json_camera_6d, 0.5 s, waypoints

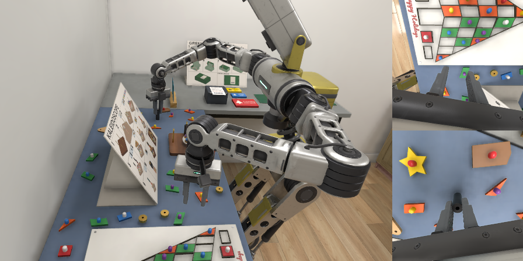R -191 -96 1409, -9 86 50, 79 -24 56, 18. L -4 181 742, -9 87 49, -99 -13 5, 35. Base. Camera 675, 9 -87 -49
{"right": {"position": [-0.191, -0.096, 1.409], "rotation": [-0.603, -0.444, 0.663, 0.793, -0.239, 0.560], "gripper": 0.018}, "left": {"position": [-0.004, 0.181, 0.742], "rotation": [-0.105, 0.481, -0.871, -0.991, -0.128, 0.048], "gripper": 0.035}, "base": [0.000, 0.000, 0.000]}

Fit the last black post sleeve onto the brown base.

{"right": {"position": [-0.176, -0.120, 1.361], "rotation": [-0.602, -0.443, 0.664, 0.793, -0.240, 0.560], "gripper": 0.015}, "left": {"position": [-0.004, 0.181, 0.742], "rotation": [-0.105, 0.481, -0.871, -0.991, -0.128, 0.048], "gripper": 0.035}, "base": [0.000, 0.000, 0.000]}
